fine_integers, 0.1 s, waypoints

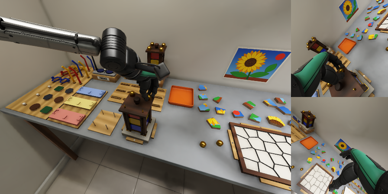R 408 -363 419, 1 0 -100, 100 -1 1, 96, tips 15 -12 123, 21 106 124, 4 106 125, -13 107 122, -28 104 102. L 470 56 179, 0 1 -100, -90 43 0, 13, tips 15 -33 124, 24 -60 125, 6 -61 125, -10 -41 57, -22 -41 52. Base. Head 9 33. Camera 162 14 462, 72 13 -68, 15 -99 -2
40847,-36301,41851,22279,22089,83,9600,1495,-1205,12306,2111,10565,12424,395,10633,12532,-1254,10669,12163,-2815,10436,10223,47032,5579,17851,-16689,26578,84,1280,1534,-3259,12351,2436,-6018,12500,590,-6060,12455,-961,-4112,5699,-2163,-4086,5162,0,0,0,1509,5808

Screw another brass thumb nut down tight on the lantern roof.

40849,-36352,41695,22219,22215,-11,9600,1492,-1200,12307,2113,10562,12425,393,10631,12533,-1256,10666,12164,-2816,10434,10224,47115,5564,17881,-13407,28395,65,36,1664,-5367,11551,2211,-4908,12092,590,-5058,11952,-976,-4113,5736,-2132,-4092,5133,43,57,0,1513,5800
